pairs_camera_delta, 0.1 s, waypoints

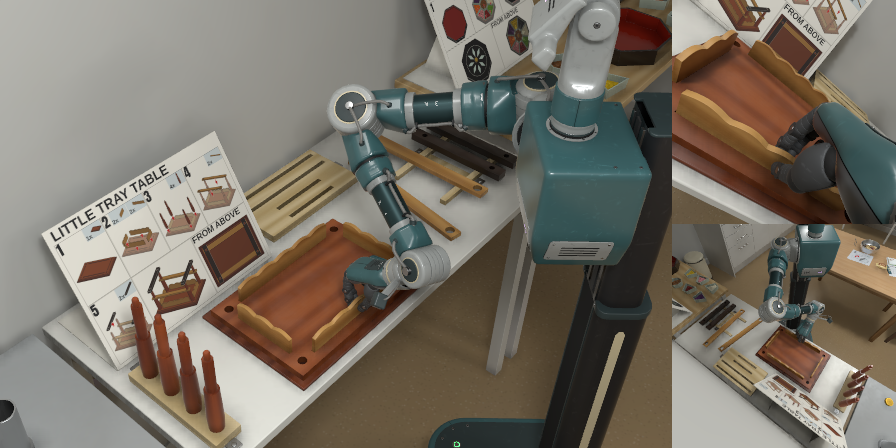R 42 157 1713, -13 67 73, -76 -54 36, 4, tips 14 37 125, 21 56 126, 4 56 126, -10 40 66, -21 39 60. Base. Camera 1308, 1 -75 -66

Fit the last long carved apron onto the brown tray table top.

position x=+0 y=+0 z=+0 rotation rx=+0.0 ry=+0.0 rz=+0.0 grip=-4 thumb thumb_x=-1 thumb_y=+6 thumb_z=-1 index index_x=+0 index_y=-4 index_z=-1 middle middle_x=-1 middle_y=-5 middle_z=-2 ring ring_x=-1 ring_y=+0 ring_z=+0 little little_x=+0 little_y=+0 little_z=+0 | base forward=+0 left=+0 turn_left=+0.0
